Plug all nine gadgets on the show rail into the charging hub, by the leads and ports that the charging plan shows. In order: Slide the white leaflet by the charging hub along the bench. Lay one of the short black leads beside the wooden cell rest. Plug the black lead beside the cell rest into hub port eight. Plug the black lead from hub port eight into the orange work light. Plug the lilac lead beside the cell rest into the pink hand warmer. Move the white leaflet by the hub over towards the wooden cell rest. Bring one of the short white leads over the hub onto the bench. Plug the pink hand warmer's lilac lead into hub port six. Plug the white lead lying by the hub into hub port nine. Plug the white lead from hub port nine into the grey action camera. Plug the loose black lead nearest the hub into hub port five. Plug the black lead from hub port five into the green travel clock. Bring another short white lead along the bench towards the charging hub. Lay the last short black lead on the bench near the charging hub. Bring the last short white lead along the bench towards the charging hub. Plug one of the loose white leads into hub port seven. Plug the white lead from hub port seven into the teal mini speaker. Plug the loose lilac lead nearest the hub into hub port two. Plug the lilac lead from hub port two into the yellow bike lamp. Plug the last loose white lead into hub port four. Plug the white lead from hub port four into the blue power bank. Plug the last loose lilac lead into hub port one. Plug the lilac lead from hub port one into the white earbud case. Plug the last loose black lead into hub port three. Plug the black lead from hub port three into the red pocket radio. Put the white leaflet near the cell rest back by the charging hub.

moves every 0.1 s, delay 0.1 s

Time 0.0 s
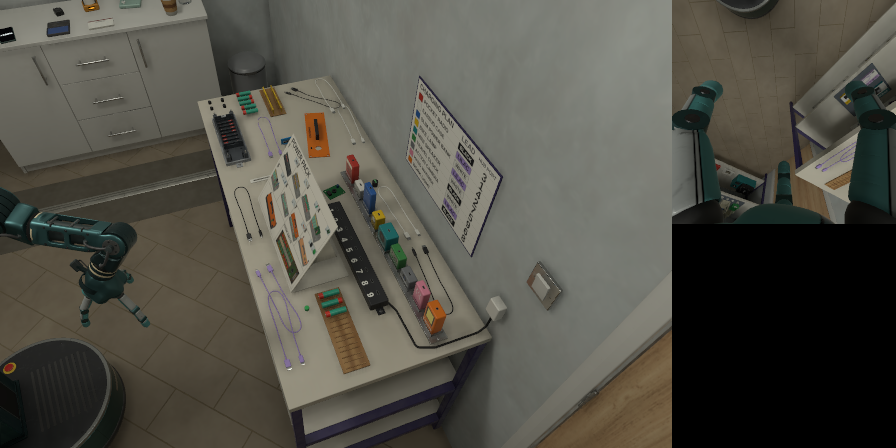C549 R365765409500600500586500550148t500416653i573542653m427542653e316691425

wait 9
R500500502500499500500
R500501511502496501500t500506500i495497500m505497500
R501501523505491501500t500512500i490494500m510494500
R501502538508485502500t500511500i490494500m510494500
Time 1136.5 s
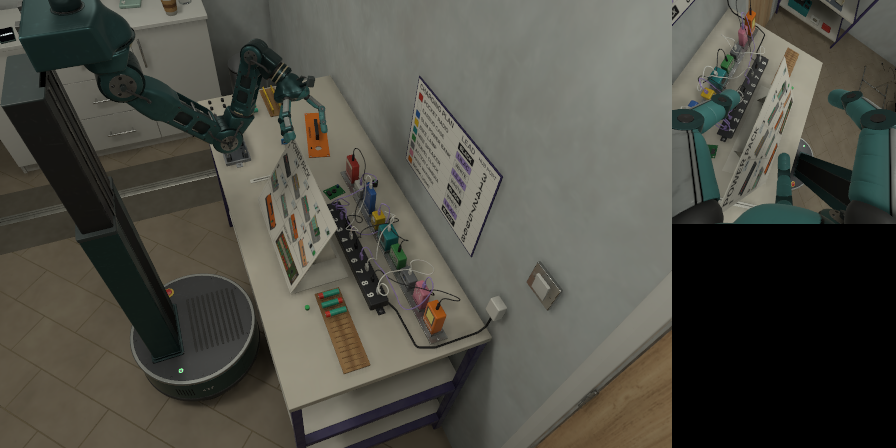C549 R476713517524572435405504469113t500435653i556533653m444533653e418730536

hold
hold
hold
hold
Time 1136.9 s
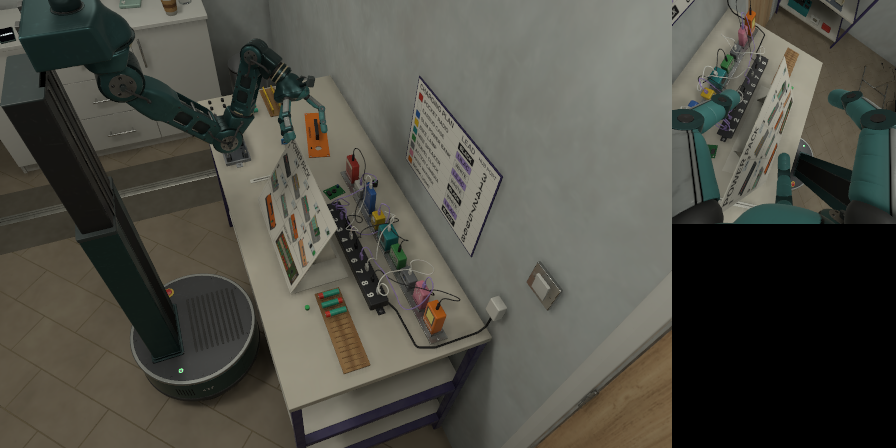C549 R476713517524572435405504469113t500435653i556533653m444533653e418730536

done
